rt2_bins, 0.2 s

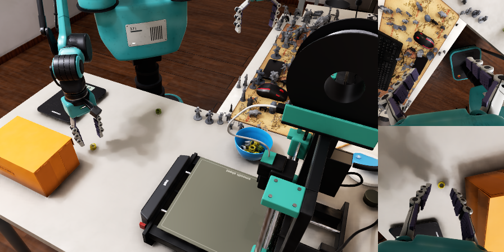R 593 -306 56, 0 0 -100, 34 -94 0, 52. L 473 310 268, 0 0 -100, 0 -100 0, 116. Camera 1365 -226 759, -69 23 -68, 32 95 0

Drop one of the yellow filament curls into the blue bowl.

0 128 128 129 128 128 128 141 127 128 129 128 128 128 0
